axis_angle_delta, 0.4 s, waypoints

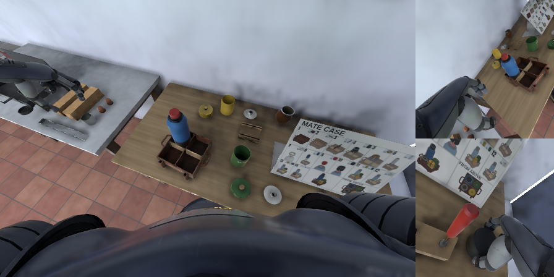R -6 -697 31, 0 0 -100, 84 -55 0, 60, tips 15 8 124, 24 84 125, 6 83 125, -10 40 60, -21 40 54. L 455 389 400, 0 -1 -100, -64 77 -1, 56, tips 15 -11 125, 24 -82 125, 6 -82 125, -10 -40 66, -21 -40 59. Base. Head -5 60. Camera 116 -6 705, 50 -4 -87, -9 -100 0

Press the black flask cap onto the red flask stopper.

right position: 0.3 0.4 4.3; rotation: 0.02 0.01 1.00 1.0; gripper: 4.5; thumb: 0.2 3.3 -0.6; index: -0.1 -1.8 -0.2; middle: -0.1 -1.7 -0.3; ring: 0.0 0.1 -0.2; little: 0.0 0.1 -0.3
left position: 0.0 0.0 0.0; gripper: 5.6; thumb: 0.1 0.0 0.0; index: 0.0 0.0 0.0; middle: 0.0 0.0 0.0; little: 0.0 0.0 0.0
base: 0.0 0.0 0.0
